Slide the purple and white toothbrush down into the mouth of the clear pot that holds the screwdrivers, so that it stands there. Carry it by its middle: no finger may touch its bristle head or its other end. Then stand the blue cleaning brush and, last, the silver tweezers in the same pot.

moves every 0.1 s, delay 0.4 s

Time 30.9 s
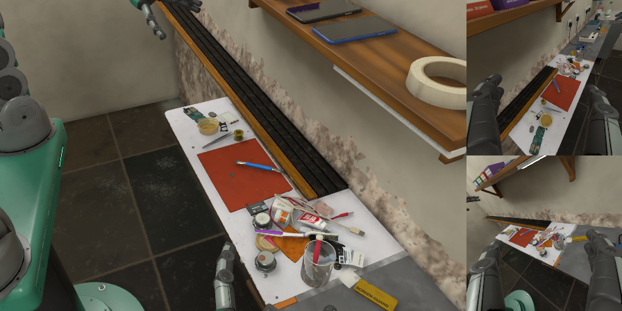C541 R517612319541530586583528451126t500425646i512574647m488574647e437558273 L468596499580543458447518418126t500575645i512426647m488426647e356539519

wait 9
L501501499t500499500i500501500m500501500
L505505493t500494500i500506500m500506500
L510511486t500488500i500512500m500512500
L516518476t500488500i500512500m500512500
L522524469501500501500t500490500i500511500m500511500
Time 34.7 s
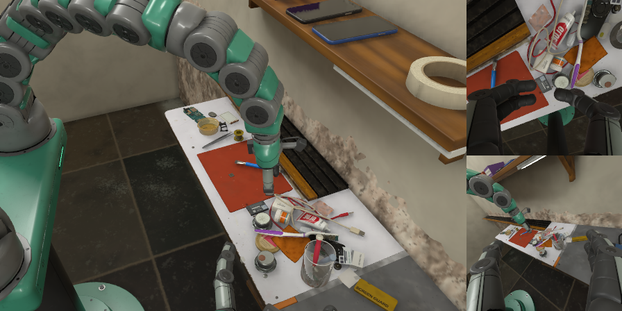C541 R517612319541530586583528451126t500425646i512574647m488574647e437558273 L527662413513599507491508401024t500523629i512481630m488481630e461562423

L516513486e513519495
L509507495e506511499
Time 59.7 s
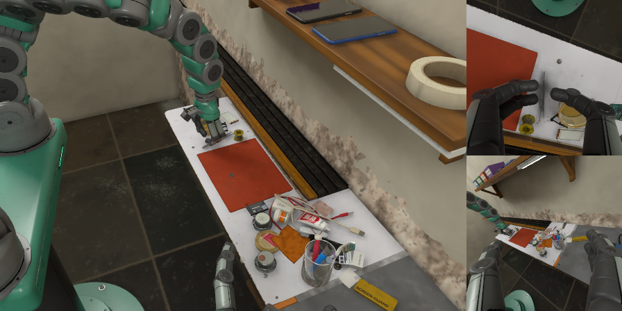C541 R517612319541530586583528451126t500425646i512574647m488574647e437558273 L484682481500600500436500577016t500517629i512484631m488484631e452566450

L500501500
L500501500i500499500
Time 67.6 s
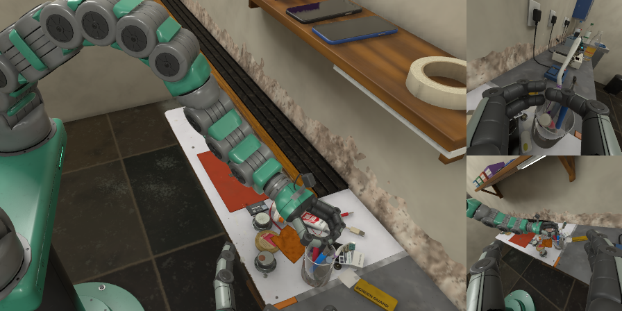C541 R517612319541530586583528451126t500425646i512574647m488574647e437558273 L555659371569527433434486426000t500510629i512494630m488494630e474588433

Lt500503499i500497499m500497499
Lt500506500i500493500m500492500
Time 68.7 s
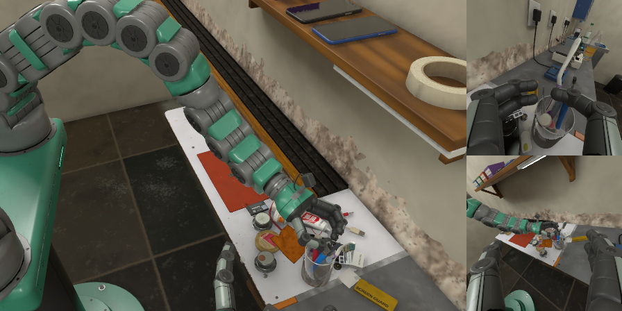C541 R517612319541530586583528451126t500425646i512574647m488574647e437558273 L555659371569527433434486426017t500518629i512483631m488483630e474588433

L488489510t500513500i500487500m500487500
L486488512t500510500
L483482516500501500500
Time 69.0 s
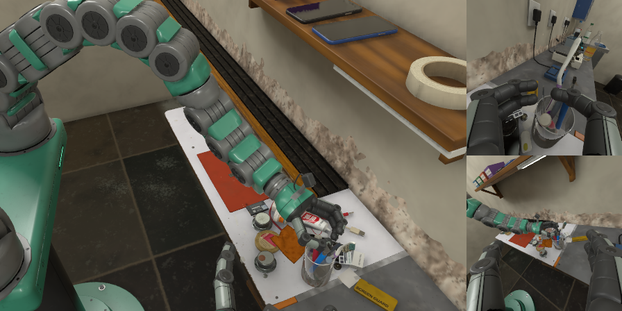C541 R517612319541530586583528451126t500425646i512574647m488574647e437558273 L555659371569527433434486426018t500518629i512483631m488483630e474588433

L479477520
L474477522
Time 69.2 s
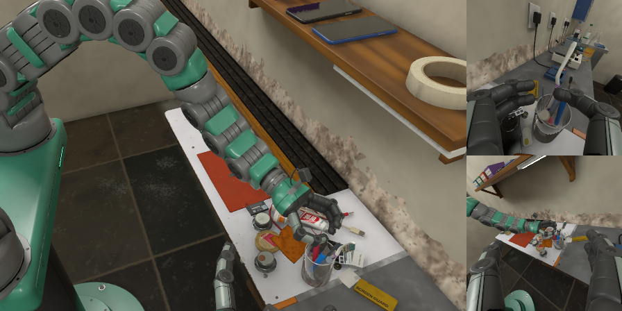C541 R517612319541530586583528451126t500425646i512574647m488574647e437558273 L552657373569527433434486426029t500524629i512477631m488478630e473586434

L475476522
L480483517500500500500
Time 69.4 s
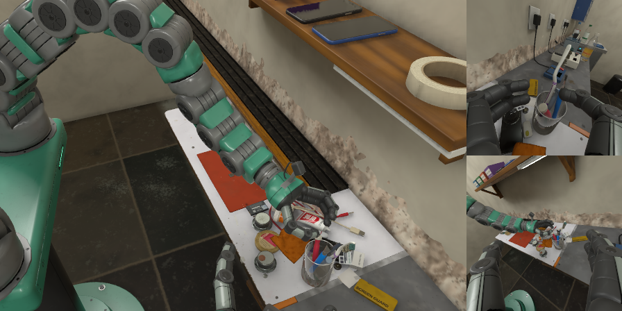C541 R517612319541530586583528451126t500425646i512574647m488574647e437558273 L549654376569527433434486426042t500530629i512471631m488471630e471583436

L487488512
L493493506
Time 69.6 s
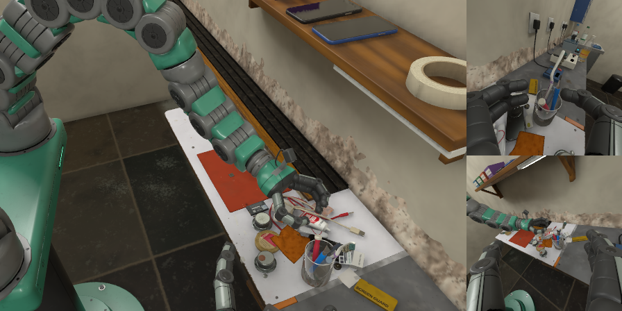C541 R517612319541530586583528451126t500425646i512574647m488574647e437558273 L544649381569527433434486426044t500532629i512470631m488470630e467577440

L497499502500500501500
hold
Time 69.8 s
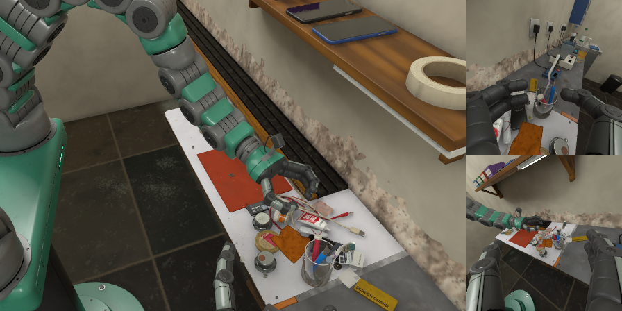C541 R517612319541530586583528451126t500425646i512574647m488574647e437558273 L539644386569527433434486426045t500532629i512470631m488470630e463571445

L500501500
hold
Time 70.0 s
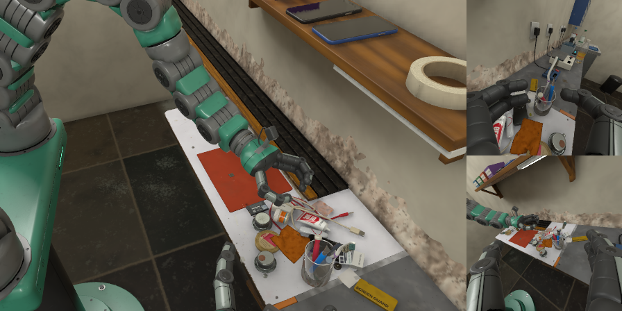C541 R517612319541530586583528451126t500425646i512574647m488574647e437558273 L537641388570526433434486426045t500532629i512470631m488470630e460568447

hold
hold
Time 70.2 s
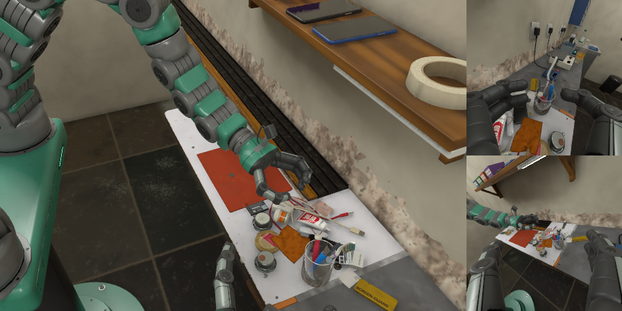C541 R517612319541530586583528451126t500425646i512574647m488574647e437558273 L536641388569527433434486426045t500532629i512469631m488470630e459567448

hold
hold
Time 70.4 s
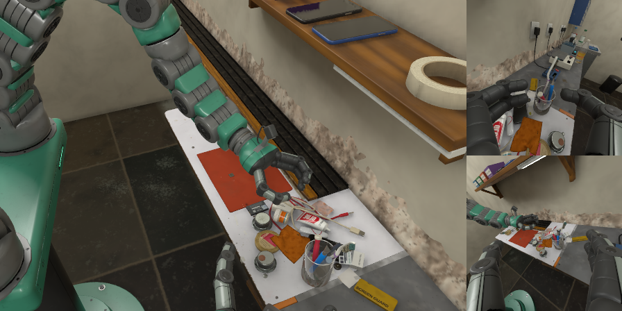C541 R517612319541530586583528451126t500425646i512574647m488574647e437558273 L536641388569527433434486426045t500532629i512469631m488470630e460567448

hold
hold
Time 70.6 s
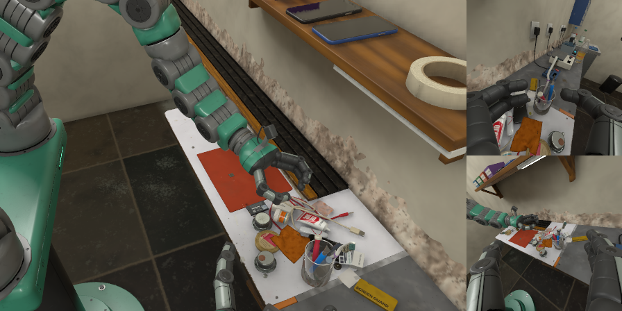C541 R517612319541530586583528451126t500425646i512574647m488574647e437558273 L536641388569527433434486426045t500532629i512469631m488470630e460567448

hold
hold
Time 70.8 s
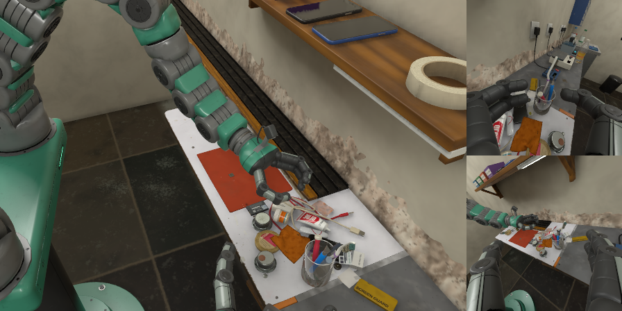C541 R517612319541530586583528451126t500425646i512574647m488574647e437558273 L536641388569527433434486426045t500532629i512469631m488470630e460567448

done
